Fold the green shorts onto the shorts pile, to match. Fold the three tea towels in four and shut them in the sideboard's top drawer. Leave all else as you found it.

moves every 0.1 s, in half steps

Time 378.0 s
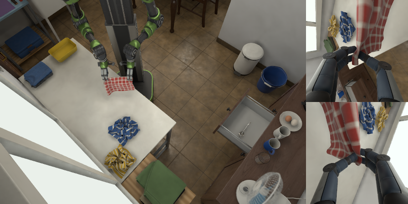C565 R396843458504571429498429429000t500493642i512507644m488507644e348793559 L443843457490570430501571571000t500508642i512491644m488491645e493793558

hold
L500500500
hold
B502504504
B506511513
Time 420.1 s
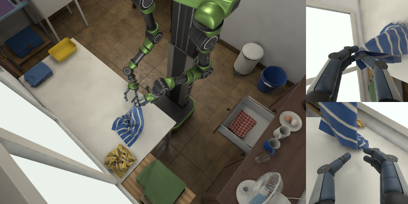C565 R439875427474532409410458511029t500477646i512523647m488523647e490797524 L460815389414541469539591513000t500506646i512496648m488498647e573797447

R519484490488502497500 L496470484494480506500
R520482489485504498500 L497468482494476506500
R523480488485504498500 L496464479496474507500
R523480488485504498500 L496464479496474507500
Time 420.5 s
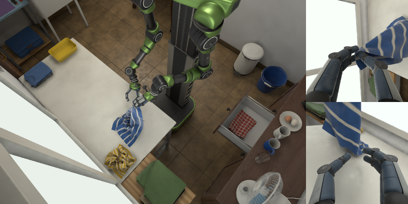C565 R443872425473525407410460516029t500477646i512523647m488523647e490797526 L459810386418537457534593516000t500506646i512496648m488498646e573797445

R523478488485504498500 L495464481496476507500
R521478487482504499500 L495464481496476507500
R523480488482504499500 L495464481496474507500
R523480488483502497500 L496464479496474507500
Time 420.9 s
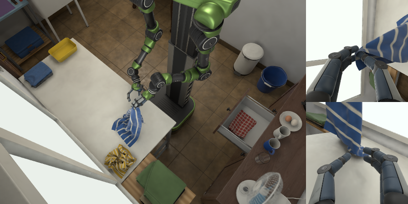C565 R446868423471516406410463522029t500477646i512523647m488523647e490796528 L458804382424533445528594518000t500506646i512496648m488498646e571798443

R523480488485502498500 L496464479494474506500
R523480488485504498500 L496464479493476508500
R523480488485504498500 L495464481493476508500
R523480488485504498500 L495466481496476507500
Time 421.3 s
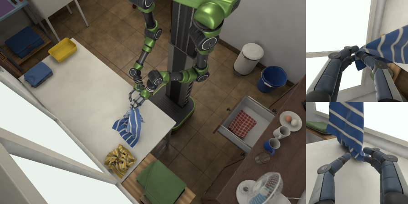C565 R450864421469509405410466526029t500477646i512523647m488523647e489796530 L458798378431528433522596519000t500506646i512496648m488498646e567798441

R520480489485504498500 L495466481496476507500
R518482489485502498500 L496470484497478505500
R515486490489502498500 L496476486497482505500
R513490494491502499500 L499480490498486503500
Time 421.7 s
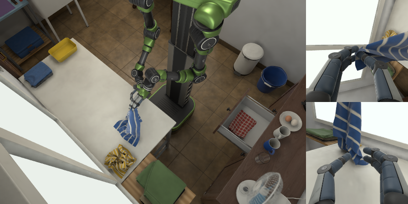C565 R453862419468502405410469530029t500477646i512523647m488523647e487796531 L457793375439525425516597519000t500506646i512496648m488499646e562799438

hold
R504496500 L501492498499496502500
hold
L502498501
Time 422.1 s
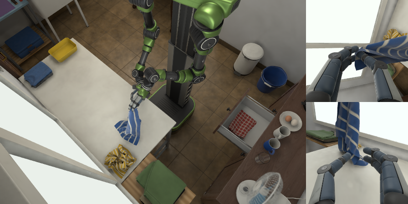C565 R453861419467500406410470531029t500477646i512523647m488523647e486796532 L457792374441524423515597519000t500506646i512496648m488499646e561799438

hold
hold
hold
hold
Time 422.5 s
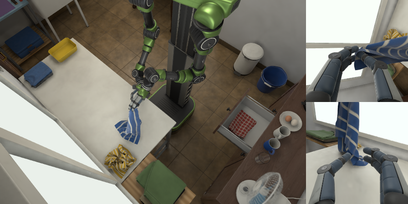C565 R453861419467500406410470531029t500477646i512523647m488523647e486796532 L457792374441524423515597519000t500506646i512496648m488499646e561799438

B500498500
B500492500
B499483500
B499474500
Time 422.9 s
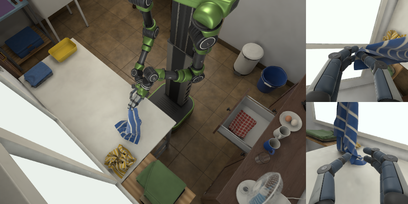C565 R451861421467500406410469531029t500477646i512523647m488523647e483796534 L455792376441524423514597520000t500506646i512496648m488499646e559799440

B499466500
B498458500
B498451500
B498446500
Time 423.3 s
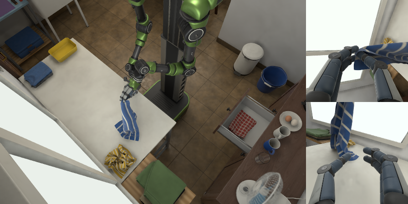C565 R437861435467500406410470531029t500477646i512523647m488523647e471796546 L440792391441524423515597519000t500506646i512496648m488499646e546799453

B498442500
B497438500
B497436501
B498435501
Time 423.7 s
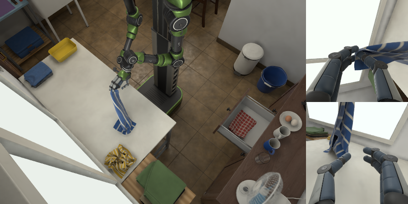C565 R418861454467500406410470531029t500477646i512523647m488523647e453796565 L422792410441524423515597519000t500506646i512496648m488499646e528799472

B498435500
B497436500
B497440500
B498444500
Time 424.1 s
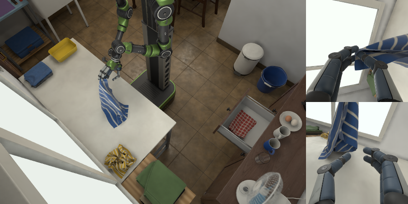C565 R398861474467500406410470531029t500477646i512523647m488523647e433796585 L402792430441524423515597519000t500506646i512496648m488499646e509799491

B498449500
B498455500
B499462500
B499470500
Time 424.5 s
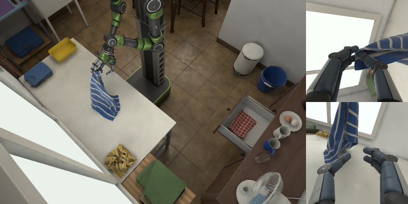C565 R385861487467500406410470531029t500477646i512523647m488523647e419796599 L389792443441524423515597519000t500506646i512496648m488499646e495799505

B499479500
B499487500
B498495500
B490498500
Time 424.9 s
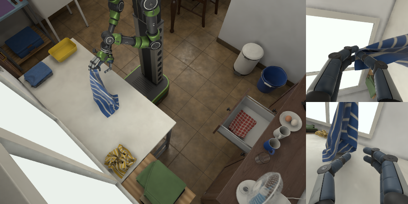C565 R382861491467500406410470531029t500477646i512523647m488523647e415796604 L386792447441524423515597519000t500506646i512496648m488499646e490799510

B476497500
B461493500
B450491500
B443489500
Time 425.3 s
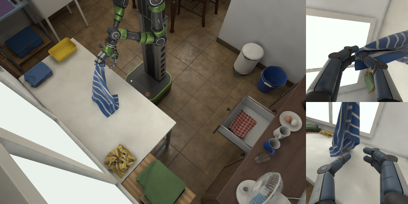C565 R393861505467500406410470531029t500477646i512523647m488523647e423796617 L396792461441524423515597519000t500506646i512496648m488499646e499799523

B442489500
B447490500
B456492501
B468495501
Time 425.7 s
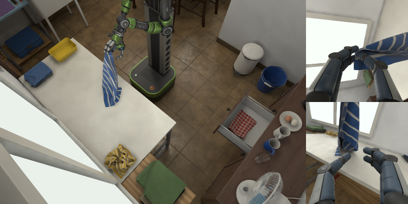C565 R405860526467500405410470531029t500477646i512523647m488523647e436796636 L409791482441524423514597519000t500506646i512496648m488499646e511799542

B483497500
hold
hold
hold
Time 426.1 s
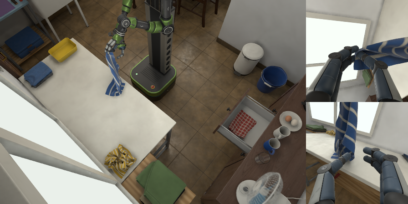C565 R405861526467500406410470531029t500477646i512523647m488523647e438796639 L409792482441524423515597519000t500506646i512496648m488499646e513799546

hold
hold
hold
B500500500
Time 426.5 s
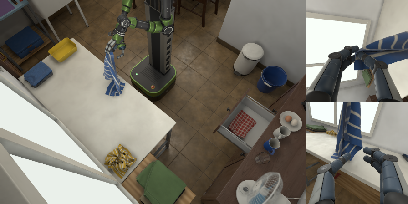C565 R406861527467500406410470531029t500477646i512523647m488523647e438796640 L410792483441524423515597519000t500506646i512496648m488499646e514799546

hold
hold
hold
hold
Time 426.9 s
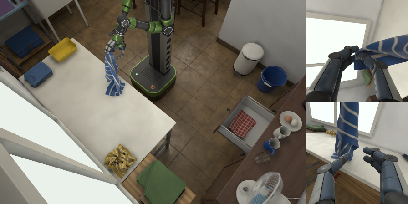C565 R405861526467500406410470531029t500477646i512523647m488523647e438796639 L409792482441524423515597519000t500506646i512496648m488499646e513799546

hold
hold
hold
hold
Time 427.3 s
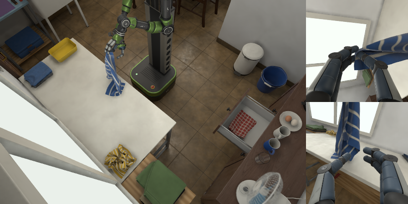C565 R406861526467500406410470531029t500477646i512523647m488523647e438796639 L409792482441524423515597519000t500506646i512496648m488499646e513799546

hold
hold
hold
hold
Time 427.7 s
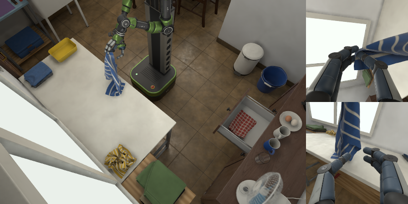C565 R405861526467500406410470531029t500477646i512523647m488523647e438796639 L409792482441524423515597519000t500506646i512496648m488499646e513799546

hold
hold
hold
hold
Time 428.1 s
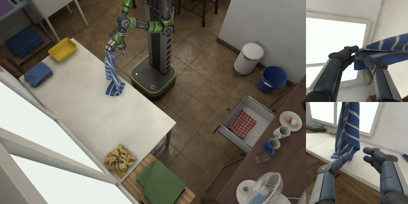C565 R406861526467500406410470531029t500477646i512523647m488523647e438796639 L409792482441524423515597519000t500506646i512496648m488499646e513799546

hold
hold
hold
hold
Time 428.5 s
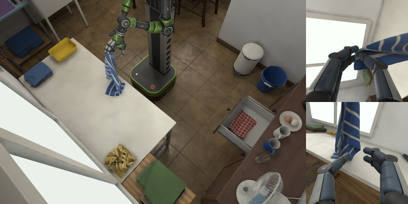C565 R406861526467500406410470531029t500477646i512523647m488523647e438796639 L409792482441524423515597519000t500506646i512496648m488499646e513799546

hold
hold
hold
hold
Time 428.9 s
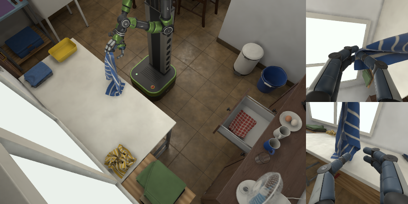C565 R406861526467500406410470531029t500477646i512523647m488523647e438796639 L409792482441524423515597519000t500506646i512496648m488499646e513799546

hold
hold
hold
hold
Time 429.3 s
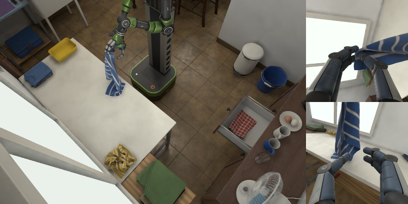C565 R406861526467500406410470531029t500477646i512523647m488523647e438796639 L409792482441524423515597519000t500506646i512496648m488499646e513799546

hold
hold
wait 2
R501498494500498500500
R503498488497496501500
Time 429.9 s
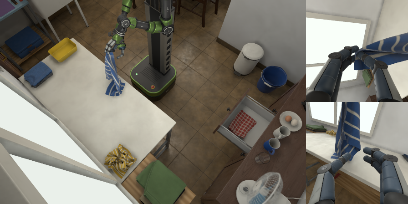C565 R406861526467500405410470531029t500477646i512523647m488523647e438796639 L409792482441524423515597519000t500506646i512496648m488499646e513799546

R504498477495494501500
R505498468495492501500
R507496460495490501500
R507496456493488500500
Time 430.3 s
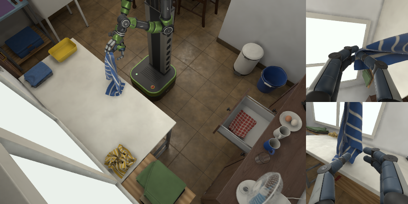C565 R406861521471497404409470528029t500477646i512523647m488523647e435797635 L409792482441524423515597519000t500506646i512496648m488499646e513799546

R508496454492486502500
R507496451492486502500
R509496452492486502500
R509496452493486500500
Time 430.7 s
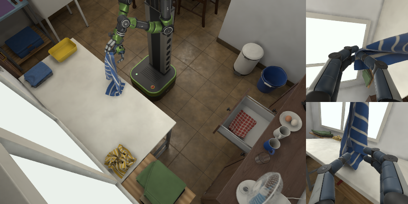C565 R408860513479492403407470522029t500477646i512523647m488523647e430799626 L409792482441524423515597519000t500506646i512496648m488499646e513799546

R507496456493488500500
R507496460495488501500
R506498466495490501500
R505498475
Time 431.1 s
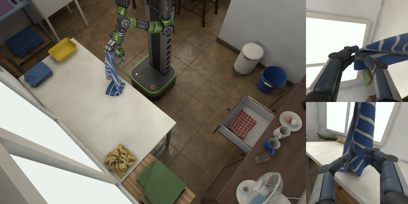C565 R409860506486489402406471517029t500477646i512523647m488523647e426799618 L409792482441524423515597519000t500506646i512496648m488499646e513799546

R504498486497496501500
hold
hold
hold
R499498497i500499500
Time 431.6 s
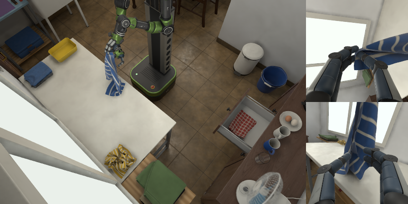C565 R409859504487487402406471516029t500477646i512523647m488523647e425799615 L409792482441524423515597519000t500506646i512496648m488499646e513799546

R498498492t500502500m500499500
R497498485t500501500i500498500m500498500
R499496478i500499500m500499500
R501494475t500505498i500496499m500497499
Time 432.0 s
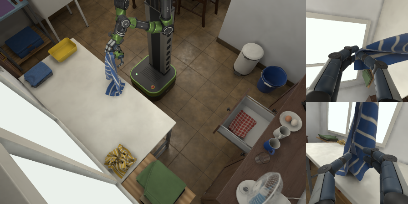C565 R408859502487487402406470516027t500478646i512522647m488522647e424799613 L409792482441524423515597519000t500506646i512496648m488499646e513799546

R502494473t500502500i500497500m500497500
R502494473t500504499i500497499m500497499
R504492472t500500501i500499500m500498500
R508494474502498501500t500502499i500498499
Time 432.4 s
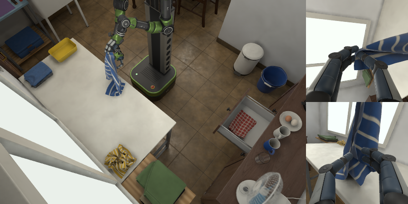C565 R409858497487487402406471516020t500481645i512519646m488519646e423798610 L409792482441524423515597519000t500506646i512496648m488499646e513799546

R511494476t500499500i500500501
R511494481
R508496486500500500500
R507498492
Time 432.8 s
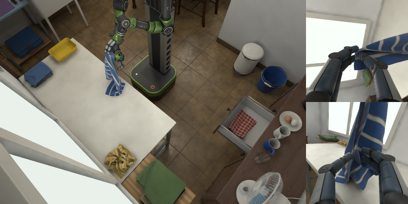C565 R410858493488488401406470515021t500481645i512519647m488518646e422798608 L409792482441524423515597519000t500506646i512496648m488499646e513799546

hold
hold
Ri500500499
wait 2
R499498509
R500498516t500503500i500497500m500497500
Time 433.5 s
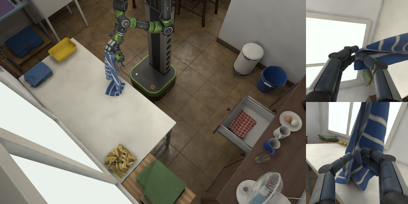C565 R410858493488488401406470515021t500481645i512518646m488518646e422798607 L409792482441524423515597519000t500506646i512496648m488499646e513799546

R500500521t500504500i500496500m500496500
R497500521m500496500
R496500514t500500501i500500501m500500501
Rt500506498i500496499m500496499
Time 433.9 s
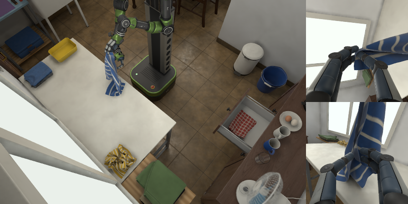C565 R410858496488488401406470515014t500484645i512515646m488515646e423798610 L409792482441524423515597519000t500506646i512496648m488499646e513799546

Rt500502500i500498500m500498500
Rt500505498i500495498m500495498
Rt500499501i500499500m500500501
Rt500503499i500497499m500497499
R502498501t500502501i500497501m500497501
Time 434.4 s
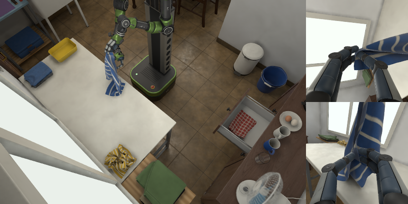C565 R410858496488488401406470515006t500488644i512511646m488511646e423798610 L409792482441524423515597519000t500506646i512496648m488499646e513799546

R502496497t500503501m500496500
R500496496t500502501i500497501m500497501
Rt500504500i500496500m500496500
Rt500505500i500495500m500495500
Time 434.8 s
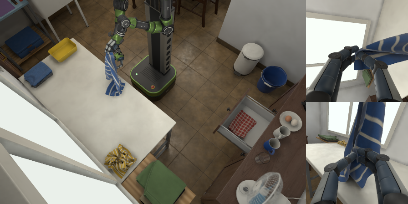C565 R410858495488488401406470515000t500492645i512508647m488507647e423798610 L409792482441524423515597519000t500506646i512496648m488499646e513799546

Ri500495500m500495500
Rt500505500i500495500m500495500
Rt500506500i500494500m500494500
Rt500506497i500494498m500495498
Rt500517491i500485493m500486493
Rt500527484i500478488m500478488
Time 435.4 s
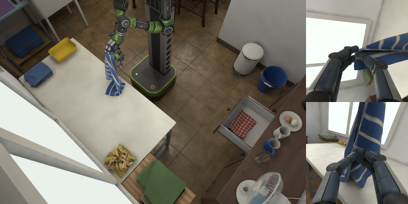C565 R410857495488488401406470515000t500494646i512505648m488504647e423798610 L409792482441524423515597519000t500506646i512496648m488499646e513799546

Rt500529482i500476487m500476487
Rt500527483
Rm500478488
hold
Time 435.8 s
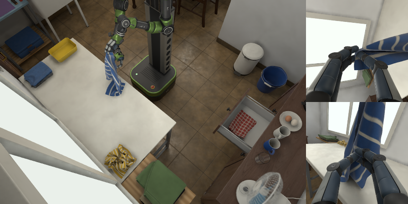C565 R410857495488488401406470515000t500496645i512504647m488503647e423798610 L409792482441524423515597519000t500506646i512496648m488499646e513799546

hold
hold
hold
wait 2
R495494509502502504500
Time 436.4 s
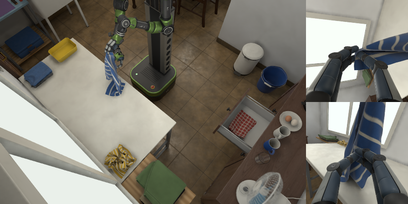C565 R410857495488488401406470515000t500496645i512504647m488503647e423798610 L409792482441524423515597519000t500506646i512496648m488499646e513799546

R487490515502502508500 L503494502499502502500
R475482527505504515500 L505492503498504503500
R466472536507506520500 L508490502496506502500
R459464543509508524500 L508488502495506504500
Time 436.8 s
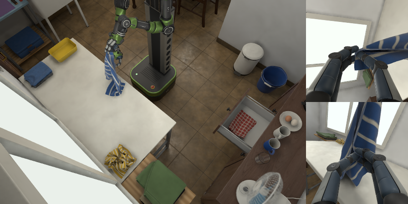C565 R406855498487490401408464516000t500496645i512503647m488503647e425799616 L410791482439523424514597518000t500506646i512496648m488499646e515799546

R455458546510508527500 L508488502495506504500
R453454547509508528500i500478488 L508488502495506504500
R451452546511510529500 L507486500495508504500
R451450546511510529500 L507486500495508504500
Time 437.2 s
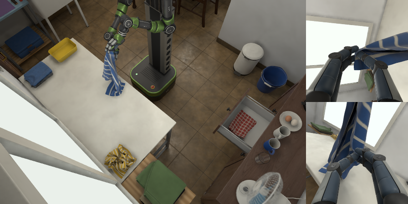C565 R398848506484493401416449517000t500496645i512503647m488503647e431799627 L411789482436520426513598515000t500506646i512496648m488499646e517798548

R451448546511510529500 L509486501495508504500
R454444545511510529500 L508486502495506504500
R455442543511510529500 L508486502497506505500
R458440541511510529500 L508486502497508505500
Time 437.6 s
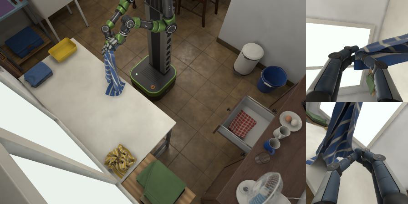C565 R390839513480497402427434517000t500496645i512503647m488503647e438797633 L411787482432516428511599512000t500506646i512496648m488499646e519798549

R457438538511510529500 L509486501494508506500
R459434534509510528500 L509488501494508506500
R460432533509508528500 L509488501495506504500
R464428530511508529500 L509488501495506504500
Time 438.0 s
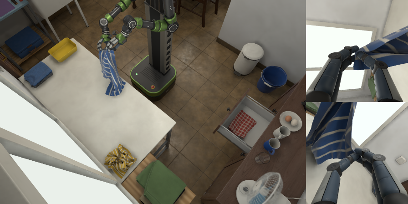C565 R382829519475499403440422516000t500496645i512502647m488503647e443796637 L413785482429513431508599510000t500506646i512496648m488499646e522798550

R466426527511508529500 L508486502495506504500
R470424524511510529500 L508486502495508504500
R471424523509510528500 L508488502497508505500
R472422521509510528500 L507488500495508504500
